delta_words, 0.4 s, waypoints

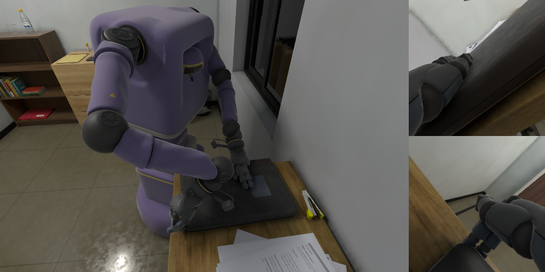R -80 552 301, -17 98 -8, -91 -19 -38, 0, tips 44 84 67, 26 40 106, 7 40 106. L 113 595 493, 9 90 -43, -20 44 88, 24, tips 46 -90 63, 26 -130 84, 7 -130 84. Camera 569, -2 61 79, 100 3 0

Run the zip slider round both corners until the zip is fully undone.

R right 8 down 1 near 9 ccw 17t500500500i500495498m500496498 L right 2 down 17 away 6 tipaway 3 close 15t499501501i500508508m500508508
